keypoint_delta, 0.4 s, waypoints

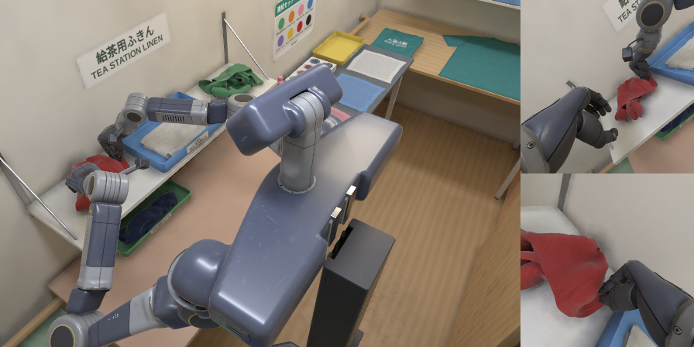R -460 896 938, 0 100 0, -96 0 29, 0, tips 15 37 125, 22 51 126, 4 52 126, -13 47 122, -28 49 109. L -423 783 692, -21 95 23, 67 31 -67, 34, tips 15 -22 124, 21 -71 125, 4 -71 125, -12 -71 122, -28 -74 110. Base. Camera 1279, 0 72 69, 100 0 0

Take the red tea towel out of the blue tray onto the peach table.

R547402467454499515456491517t504533485i497482492m501492496r500500500l500501500 L501500499497498504503500497t500500500i500500500m500499500r500500500l500500500 B500500500
